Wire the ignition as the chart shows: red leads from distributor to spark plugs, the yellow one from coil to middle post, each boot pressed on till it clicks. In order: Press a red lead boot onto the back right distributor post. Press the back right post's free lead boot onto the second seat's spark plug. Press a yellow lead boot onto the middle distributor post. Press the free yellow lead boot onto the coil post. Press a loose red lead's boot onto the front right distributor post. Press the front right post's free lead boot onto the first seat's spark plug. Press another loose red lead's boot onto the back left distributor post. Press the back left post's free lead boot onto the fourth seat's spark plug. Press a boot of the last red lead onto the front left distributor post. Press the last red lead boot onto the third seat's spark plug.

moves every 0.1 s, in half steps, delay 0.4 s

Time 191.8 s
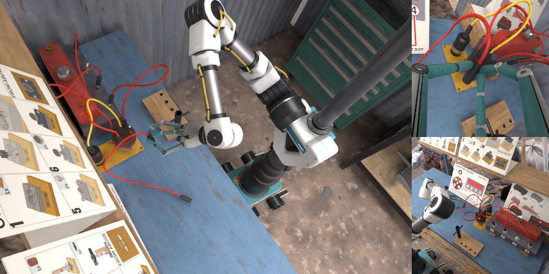C565 R480741355415549518516492598007t500479697i503503697m496503699e522664417

R484516510t500526491i469481482m534480479
R497504503499500503500t500519494i477485488m527484485
hold
hold
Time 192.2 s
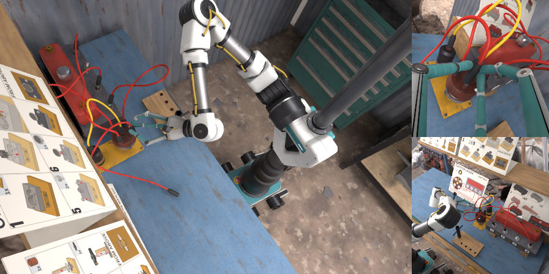C565 R465747365409537517518499598007t500479697i503503697m496503699e518672426

Rt500520494
hold
hold
hold
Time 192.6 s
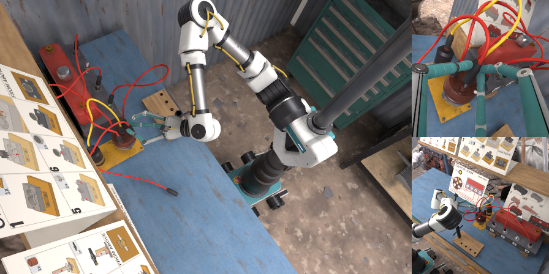C565 R463748366408536517518500598007t500479697i503503697m496503699e517674427

hold
R503506501502500506500
R503512503506500511500
R502520506508500516500
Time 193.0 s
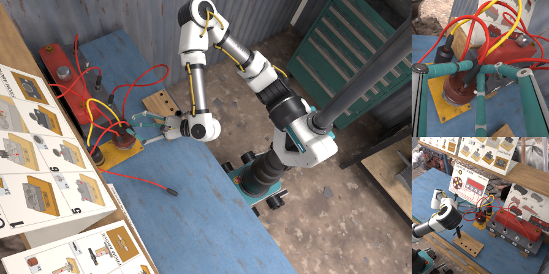C565 R463748366408536517518500598007t500479697i503503697m496503699e517674427

R503520503508498516500
R503518503507498513500
R504514501
R504512501
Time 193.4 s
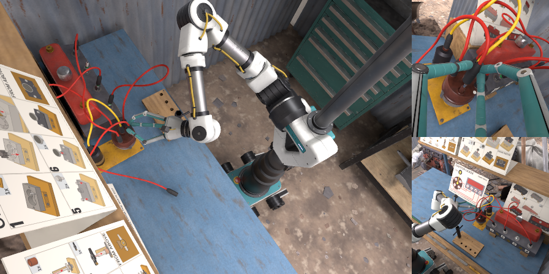C565 R463750366407533517518499598007t500479697i503503697m496503699e516674425

R504510499
R504512499
R504512499
hold
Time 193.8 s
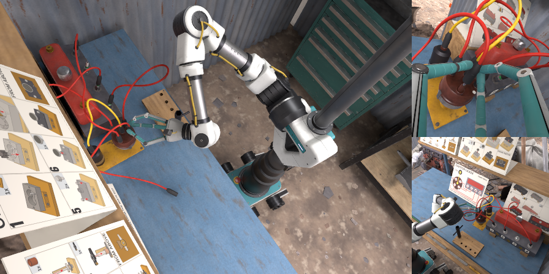C565 R463753367405526518517497598007t500479697i503503697m496503699e513676420

hold
hold
hold
hold
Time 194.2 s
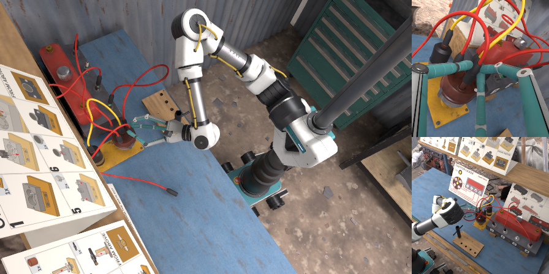C565 R463755367405526518517496598007t500479697i503503697m496503699e512677418

R502504499
R502510499
R502514499
R502516499
R504520501
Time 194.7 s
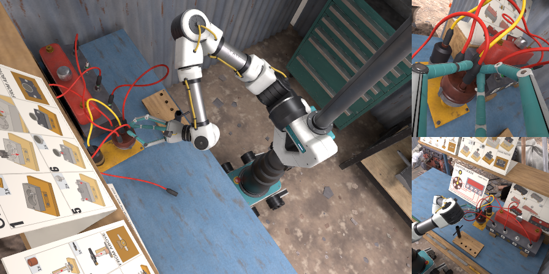C565 R463755367405526518517496598007t500479697i503503697m496503699e512678418

R504526501t500523493i471483484m530481482
R503528501t500526491i468481481m533479479
R503528501t500529489i464479478m536478476
R503532503
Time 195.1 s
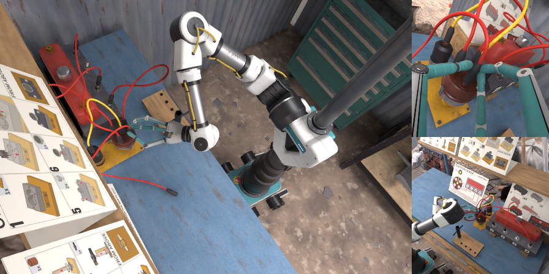C565 R463757367405526518517497598007t500479697i504502698m497503699e511679417

R501534504t500529490i463480478e490518491
R503526503t500529489i463479478e494512494
Re496508495
R501522502
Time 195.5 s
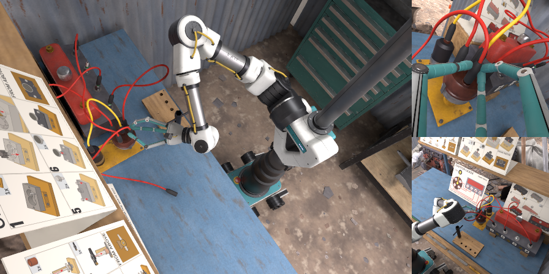C565 R463760367405525517517497598007t500479697i505502698m498503699e509681415

hold
hold
R501512502
R501502502
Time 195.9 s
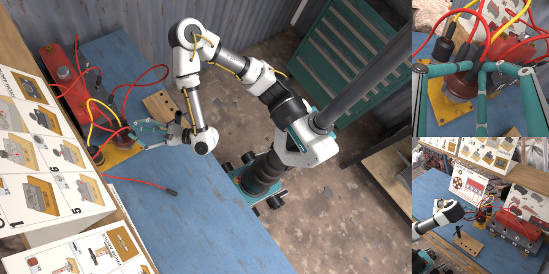C565 R463762367404524517518498598009t500479697i508503698m501504698e508682414

R503498501
R502494499
R502492499
R502492499
hold
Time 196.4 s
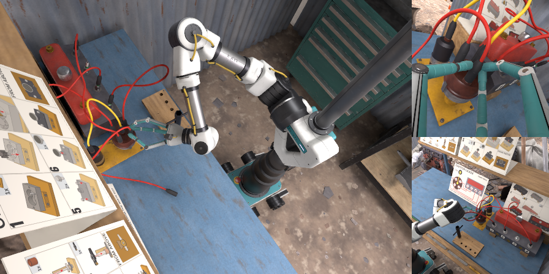C565 R463762367405524517517498598009t500480697i508503698m501504698e509682414

hold
Rt500520494i474485487m524484486
Rt500507498i491495496m508494496
R503496501t500499500i501500500m500500499
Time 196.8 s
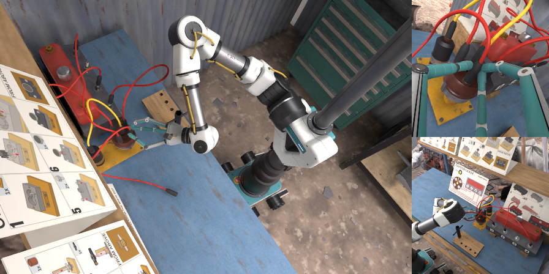C565 R463761367405526517517497598007t500479697i506503698m499503698e509681415

R503496501t500499500i501500500m500500499
Rt500499500i502500500m500500499
Rt500499500i502501500m499500500
Rt500498500i502501500m499501500
Rm499501500
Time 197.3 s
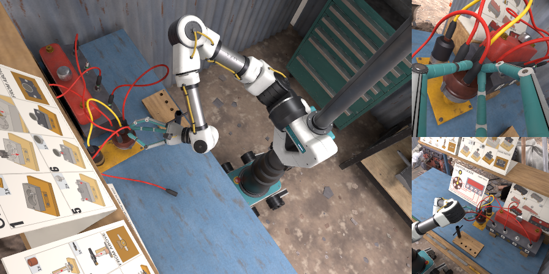C565 R463761367405526518517496598010t500478697i506504698m497505699e510680415

hold
Rt500499501i506504501m494502501
Rt500499501i508506501m488505501
Ri507505501m488505501
R504496501t500501501m492503500
R508494499498500494500t500502501i502501500
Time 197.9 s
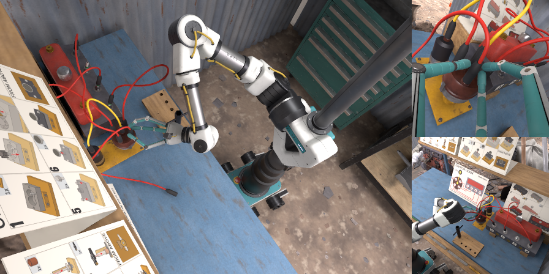C565 R463761367405526518517497598016t500474698i510505698m495506699e510680415

R516492498496500489500t500503501
R526486495490500478500t500504500
R536482494486502467500
R538480493484502459500
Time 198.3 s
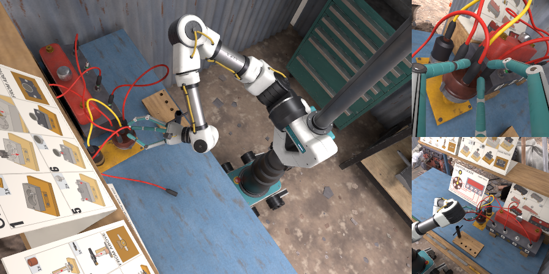C565 R463761367405526518517497598032t500474699i518510699m482511700e510680416

R535482492482502455500
R528486490482502455500e524522593
R521488488482502455500e517540590
R515494488482502455500
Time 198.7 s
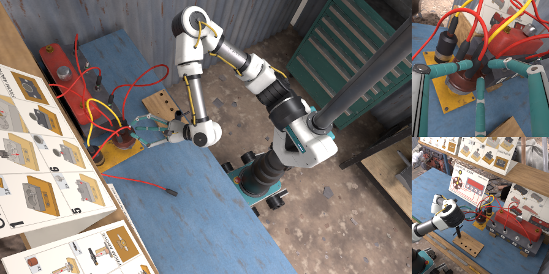C565 R467760367410540517518500598030t500478699i519511699m482511699e512679422

R510498486482502455500
R507502483484502455500
R506504481484502455500
R503508480484504455500
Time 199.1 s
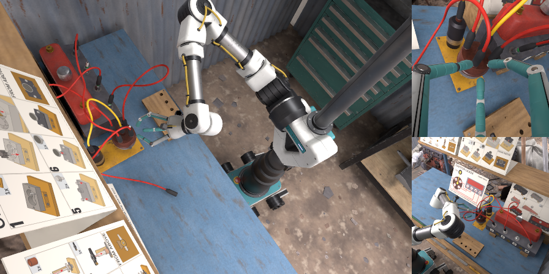C565 R473759365423563513520504598030t500478699i519511699m482511699e516680436

R502510480484504455500
R499512479486506454500
R499512479486506454500
R498512477486506454500
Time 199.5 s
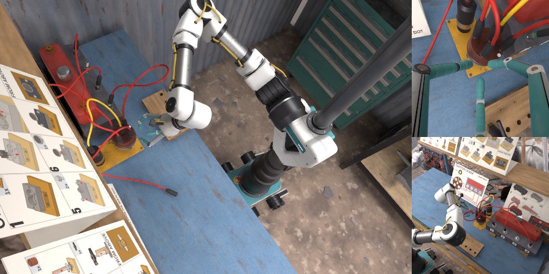C565 R475761362442581507523508597030t500478699i519511699m482511699e517686444

R498512477486506454500
R496514478486506454500e483524487
R496516478488506453500
R496518478488506453500
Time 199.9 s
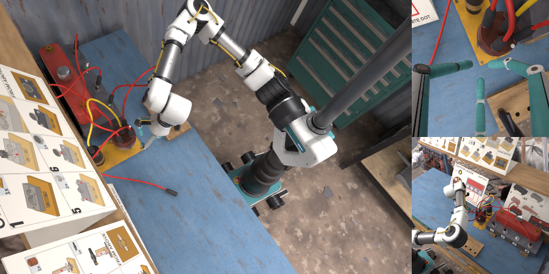C565 R476765359466594502529509595030t500478699i519511699m482511699e516690445

R497522480488506453500
R497530480490506455500
R496536478490506455500
R499536479491504463500
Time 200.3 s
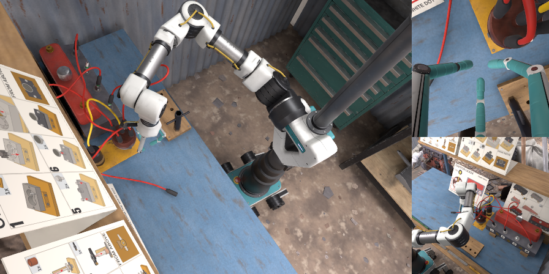C565 R477768355492600496534507594030t500478699i519511699m482511699e513694442

R500530483494504470500
R500520489
R498512494497500491500
Ri505497501
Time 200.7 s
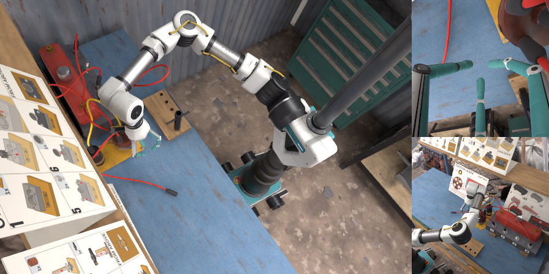C565 R478772351516598491538503592030t500478699i519511699m482511699e508699437

Ri506497501
Ri506498500
Ri506499500
hold
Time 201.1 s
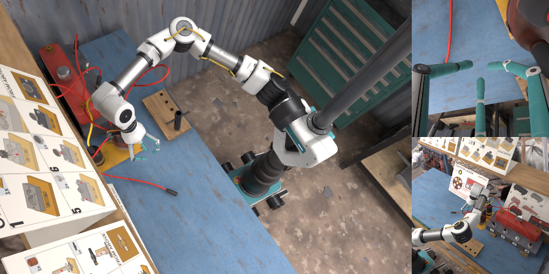C565 R479776349528595488540500592029t500478699i515512699m482511699e506703434

R507500491t500498500i509501500m498501500
R522502473499496498500
R540502450i508502500
R556502431500494500500i500501500e488492460
R567502419500494500500i496501500e487488451
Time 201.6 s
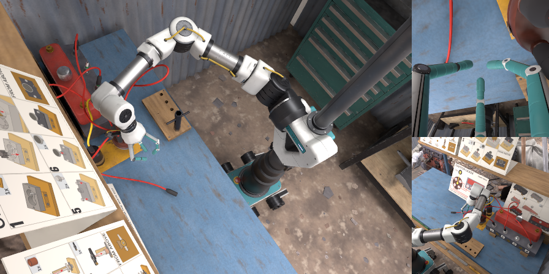C565 R479776349528595487540500592029t500478699i517510699m482511699e506703434

R571504413500492500500e486488441
R571506412500492500500i497500500
R571506412500494500500
R565504420500494500500
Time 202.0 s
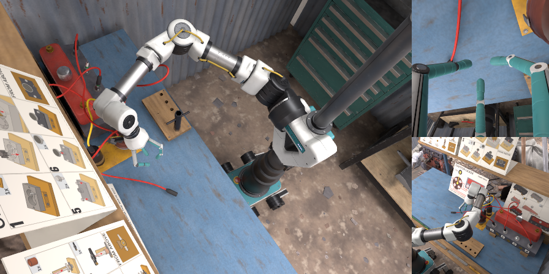C565 R482777344529595487539500592037t500476699i525511699m480512699e505703430

R555502434
R539500454
R523500475
hold
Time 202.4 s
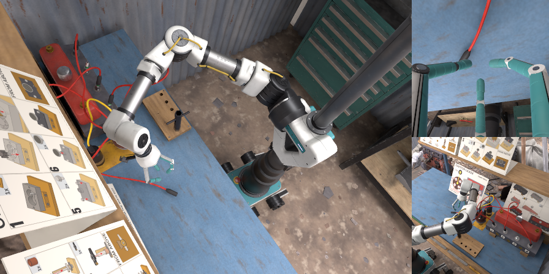C565 R494778328529595490535500594034t500476699i521512699m480512699e502701420

hold
hold
hold
R503518501494502502500
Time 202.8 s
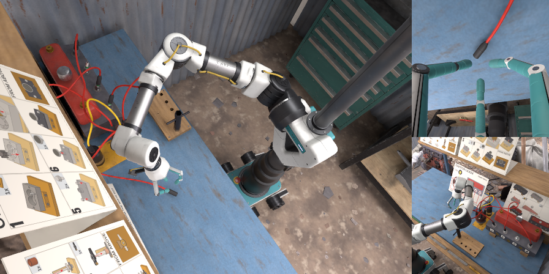C565 R502779319529595490533500594034t500476699i520512699m480512699e501700413

R503540503491504503500
R502562506486506503500e498532537
R502574506484508503500
R502584506486508503500
R503584503489506504500
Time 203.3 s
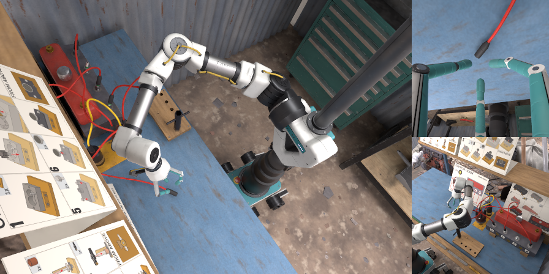C565 R502779319529595489533501594034t500476699i520512699m480512699e501701413

R503568501492504503500
R503546501
R503524501
hold
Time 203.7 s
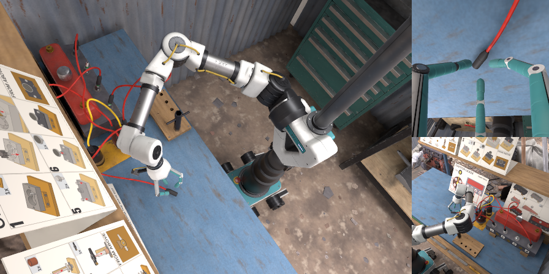C565 R502791319527594481537509593034t500476699i520512699m480512699e501706419

Ri503501502
R506506498500500500500i504502503
Ri505502503
Ri506502504
